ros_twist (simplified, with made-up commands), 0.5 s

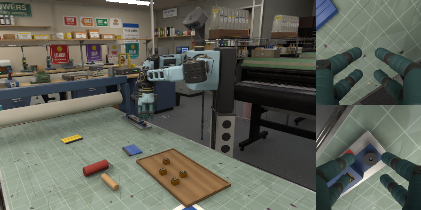R 407 90 73, 1 0 -100, 16 99 0, 35, tips 18 -25 131, 19 26 131, -19 26 131, -19 -36 131. L 368 278 138, 0 0 -100, -11 -99 0, 17, tips 18 16 131, 19 -17 131, -19 -16 131, -19 16 131. Base. Camera 317 1441 514, 0 -97 -26, -100 1 -3

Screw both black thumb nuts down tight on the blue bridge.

right_twist: {linear: {x: -0.102, y: -0.084, z: 0.099}, angular: {x: 0.00, y: 0.00, z: 0.00}}
right_gripper: {position: 0.035}
right_thumb: {thumb_x: 0.000, thumb_y: 0.000, thumb_z: 0.000}
right_index: {index_x: 0.000, index_y: 0.000, index_z: 0.000}
right_middle: {middle_x: 0.000, middle_y: 0.000, middle_z: 0.000}
right_ring: {ring_x: 0.000, ring_y: 0.025, ring_z: 0.000}
left_twist: {linear: {x: -0.001, y: 0.001, z: 0.000}, angular: {x: 0.00, y: 0.00, z: 0.00}}
left_gripper: {position: 0.017}
left_thumb: {thumb_x: 0.000, thumb_y: 0.000, thumb_z: 0.000}
left_index: {index_x: 0.000, index_y: 0.000, index_z: 0.000}
left_middle: {middle_x: 0.000, middle_y: 0.000, middle_z: 0.000}
left_ring: {ring_x: 0.000, ring_y: 0.000, ring_z: 0.000}
cmd_vel: {linear: {x: 0.000, y: -0.001}, angular: {z: -0.001}}
